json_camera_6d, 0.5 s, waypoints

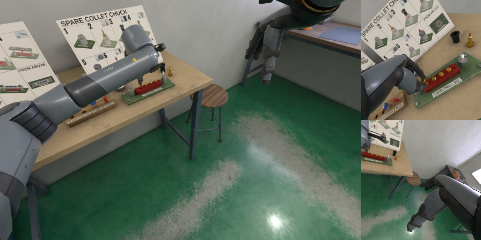R 189 -133 379, 0 69 73, 7 -72 69, 96, tips 17 -13 122, 29 106 123, 6 107 125, -18 107 121. L -180 -172 679, 1 68 73, 61 57 -54, 0, tips 17 -36 124, 25 -59 125, 6 -44 65, -13 -42 58. Base. Camera 454, 0 -69 -73
{"right": {"position": [0.189, -0.133, 0.379], "rotation": [-0.998, -0.048, 0.045, 0.066, -0.725, 0.686], "gripper": 0.096, "thumb": [0.017, -0.013, 0.122], "index": [0.029, 0.106, 0.123], "middle": [0.006, 0.107, 0.125], "ring": [-0.018, 0.107, 0.121]}, "left": {"position": [-0.180, -0.172, 0.679], "rotation": [0.789, -0.454, 0.414, 0.614, 0.573, -0.542], "gripper": 0.000, "thumb": [0.017, -0.036, 0.124], "index": [0.025, -0.059, 0.125], "middle": [0.006, -0.044, 0.065], "ring": [-0.013, -0.042, 0.058]}, "base": [0.000, 0.000, 0.000]}

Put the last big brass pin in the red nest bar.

{"right": {"position": [0.189, -0.133, 0.379], "rotation": [-0.998, -0.048, 0.045, 0.066, -0.725, 0.686], "gripper": 0.096, "thumb": [0.017, -0.013, 0.122], "index": [0.029, 0.106, 0.124], "middle": [0.006, 0.107, 0.125], "ring": [-0.018, 0.107, 0.121]}, "left": {"position": [-0.182, -0.165, 0.687], "rotation": [0.793, -0.451, 0.410, 0.609, 0.608, -0.510], "gripper": 0.000, "thumb": [0.020, -0.045, 0.121], "index": [0.024, -0.050, 0.122], "middle": [0.006, -0.044, 0.066], "ring": [-0.013, -0.042, 0.058]}, "base": [0.000, 0.000, 0.000]}
